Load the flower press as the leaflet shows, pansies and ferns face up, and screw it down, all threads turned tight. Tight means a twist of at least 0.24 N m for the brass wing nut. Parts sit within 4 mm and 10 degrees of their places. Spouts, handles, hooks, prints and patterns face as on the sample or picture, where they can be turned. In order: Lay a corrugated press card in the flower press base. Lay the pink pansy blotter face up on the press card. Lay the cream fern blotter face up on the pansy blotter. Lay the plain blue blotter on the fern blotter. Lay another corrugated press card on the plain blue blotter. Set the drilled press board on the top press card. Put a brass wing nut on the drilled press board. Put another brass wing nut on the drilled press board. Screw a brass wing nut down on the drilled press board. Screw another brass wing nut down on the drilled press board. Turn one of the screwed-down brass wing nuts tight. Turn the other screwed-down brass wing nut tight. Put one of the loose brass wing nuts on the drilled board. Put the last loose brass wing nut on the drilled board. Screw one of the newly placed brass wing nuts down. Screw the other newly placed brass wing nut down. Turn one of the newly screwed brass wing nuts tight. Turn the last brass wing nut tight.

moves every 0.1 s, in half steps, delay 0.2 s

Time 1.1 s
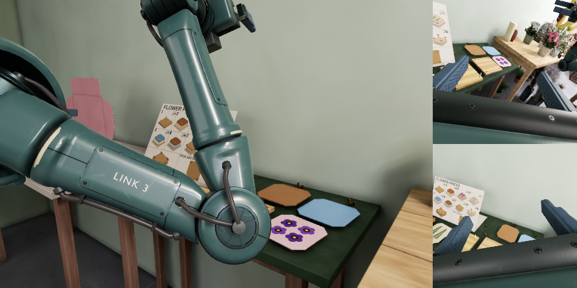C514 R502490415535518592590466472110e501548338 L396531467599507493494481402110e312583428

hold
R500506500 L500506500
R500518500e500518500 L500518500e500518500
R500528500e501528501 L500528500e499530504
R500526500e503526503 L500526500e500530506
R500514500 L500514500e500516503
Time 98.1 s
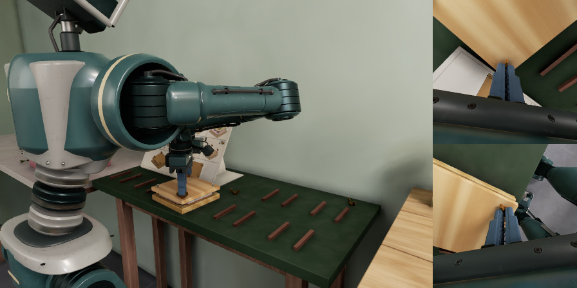C514 R472595469499600500493500400004e536522432 L473596517501600502402500519003e408512542

hold
R500500500500500500500 L500500500500500500500
hold
hold
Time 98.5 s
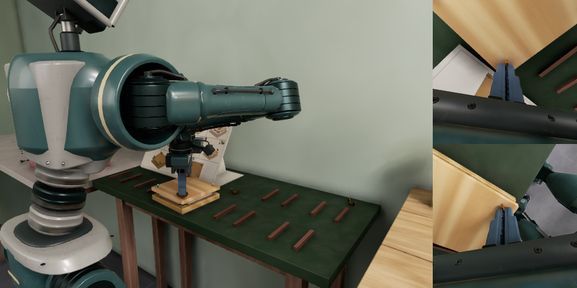C514 R472595469499600499500499400003e536521432 L473596517501600502401501516002e408512542

hold
R500500500500500500500 L500500500500500500500
hold
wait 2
R500500500500502500540 L497500500500500500540
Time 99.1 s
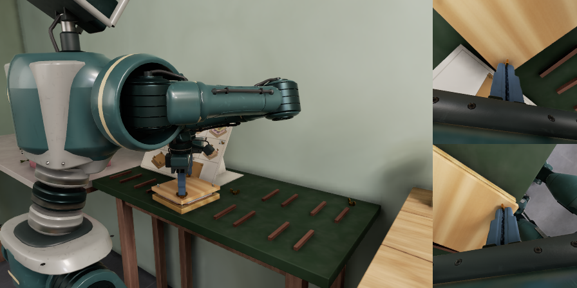C514 R472595469499600500502500400002e536522432 L474596517501600502401501516002e409512542

R506500500499506499540 L493500499499502501540
R510502501500508497536 L489500500500504503538
L493500502500504503500
R501502501500500500500 L497502500499496501500
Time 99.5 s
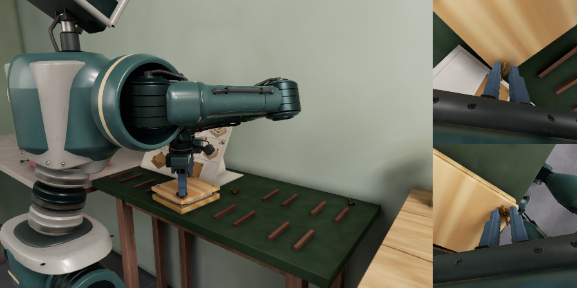C514 R473596469500600499499499400021e536521432 L472596517500600501401500517019e408512542

R500500500500490500500 L500502500500464500500
R500500500500480500500 L500500500500432500500
R500500500500474500500 L500500500501420501500
R500500500500474500500 L500500500501416501500
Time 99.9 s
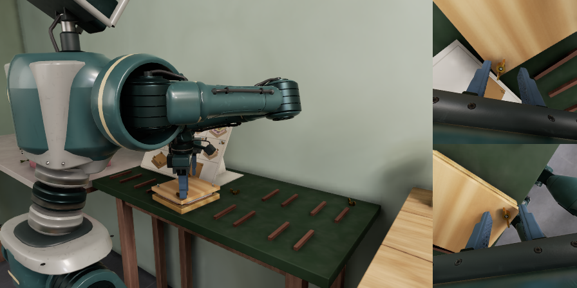C514 R473596469501600499503499400043e536521432 L472596517500600501400500499043e408512542

R500500500500476500500 L500500500500416500500
R499500499500478500500 L500500500500420500500
R500500500500486500500 L500500500500450500500e506492497
R500500500
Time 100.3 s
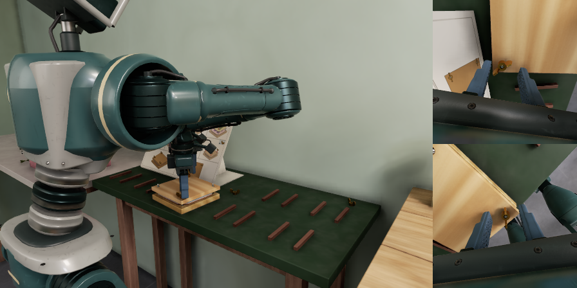C514 R473596469501600499522499402043e536521432 L472596517500600501420500440043e408513542

hold
R500500500500500500500
hold
R500500500
R500498500
L501498499
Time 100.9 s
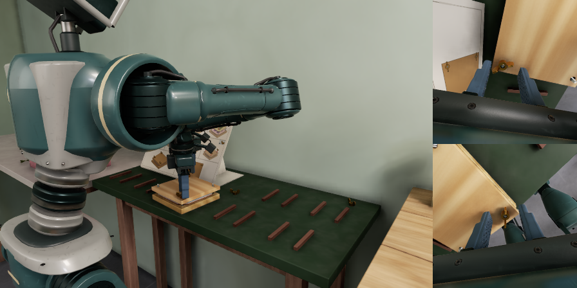C514 R473596469501600499526499403043e536521432 L472596517500600501429500429043e408512542

hold
hold
hold
R500482500500500500504 L500494500
R506464500501500499500 L500488500501498501500
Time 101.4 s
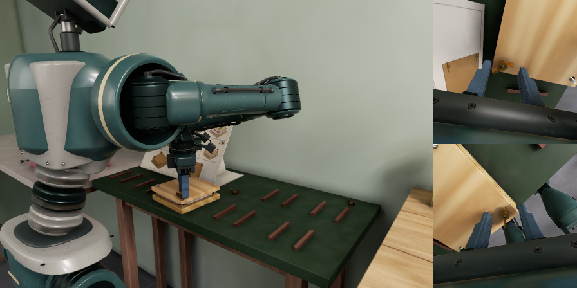C514 R473596469501600499526499403043e536521432 L472596517500600501429501429043e408511542

R524452501501500496500 L499480501
R548452501500500494500e517456464 L500474500
R575468502501500493500 L503466500501498499500
R596490503503500491500 L508464497501496496500
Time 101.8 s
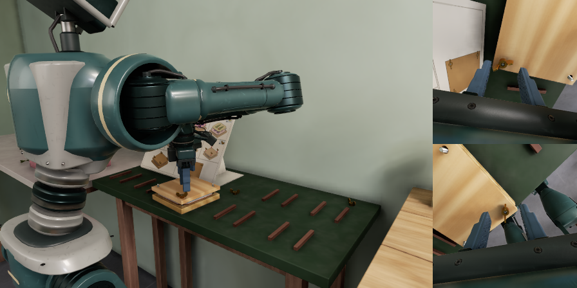C514 R476589469502600500526499403047e537516430 L472593517499600502430501429043e408510542

R605500502503500491500 L522470491501492496500
R606500504504500490500 L536478485503488494500
R606500504502500489500 L545490482504486493500
R606500504501502490500 L546498480504484493500
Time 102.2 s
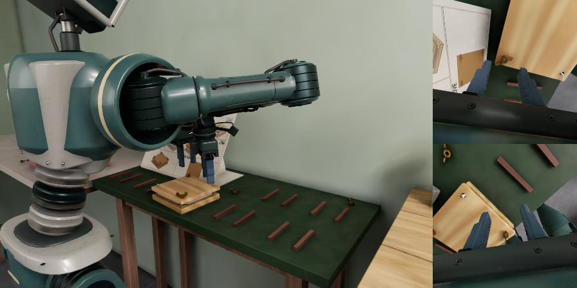C514 R495585470508600501526499403047e542512416 L475586516502600502433503426043e408506541

R606500504503502491500e506494453 L549500480504484493500
R608500502504500490500 L549500480503484491500
R605498502502500489500 L549500480503484491500
R603500501501500490500 L549500480503484491500
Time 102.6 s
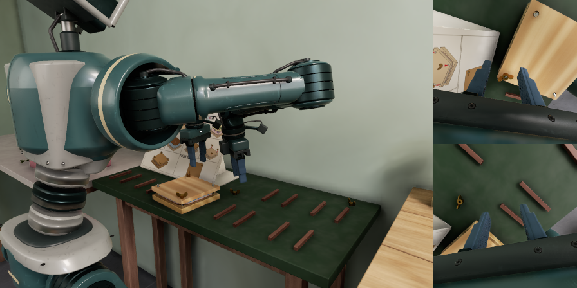C514 R518585471514599503525499403047e544511404 L485584512507600506442509419043e416506537

R606500504503500491500 L549502480503484491500
R605500502504500490500 L547502479503484491500
R605498502502502489500e500498492 L547500479503484491500
R605498502502502489500e500496497 L549500480503486491500
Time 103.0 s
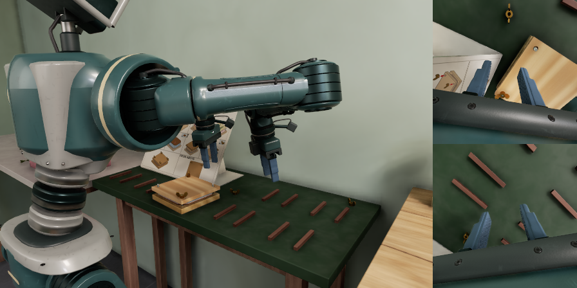C514 R542585471521598504525499403047e545512397 L496584508512599509453514413043e424507533

R605498505504500490500 L548502481503486491500
R606500504503500491500 L545506482503486491500
R605500502503500491500 L533518485501488493500
R603500504502500489500 L522530491500492494500
